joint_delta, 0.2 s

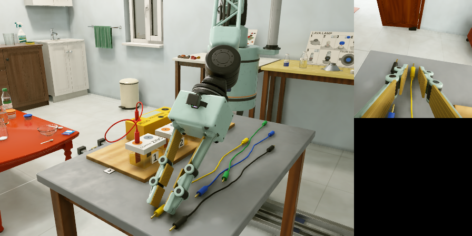R joints -25 70 68 87 -16 -70, 1154 411 29, 71 1 -71, 2 -100 0, 30. Torso joints 160. Camera 1572 746 388, -77 -55 -32, -59 81 0

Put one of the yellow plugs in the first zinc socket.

R500500500500500500470
